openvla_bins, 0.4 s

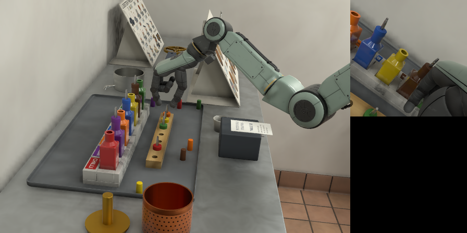R -27 -46 1359, -12 91 40, -99 -15 5, 11, tips 19 35 148, 21 77 150, 8 53 88, -14 48 79. Base. Camera 594, 6 -91 -40

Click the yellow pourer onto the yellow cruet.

128 134 131 128 128 128 17 129 131 128 129 125 128 128 128 128 128 128 128 128 128 128
